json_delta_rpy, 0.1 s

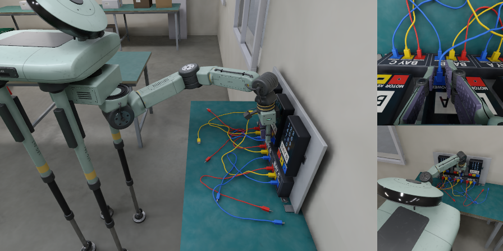R 853 29 156, 20 3 -98, -15 99 0, 19. Base. Camera 673 -767 777, -15 79 -59, 99 17 -2

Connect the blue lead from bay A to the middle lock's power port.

{"arm": {"grip": 0.17}}
